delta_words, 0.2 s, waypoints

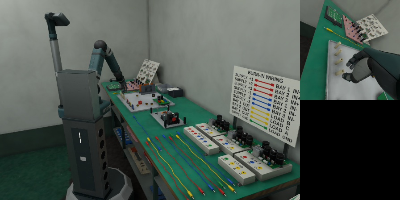R -273 641 2089, 5 100 -1, 29 0 96, 24, tips 15 27 124, 21 66 125, 4 66 125. Base. Camera 1527, -1 33 94, 100 3 0

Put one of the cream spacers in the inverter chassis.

R left 3 down 2 away 2 cw 1 close 1t500500500i500499500m500500500 B500500500
